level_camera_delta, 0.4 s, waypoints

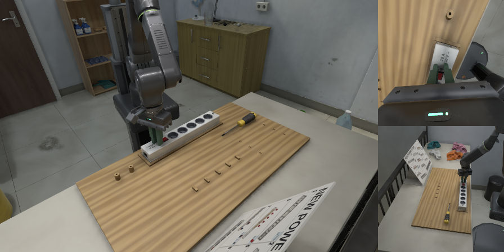R -128 483 599, 0 100 0, -88 -1 48, 14. Base. Camera 556, -2 58 82, 100 3 0

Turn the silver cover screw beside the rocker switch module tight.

R501500499500464500486 B500500500
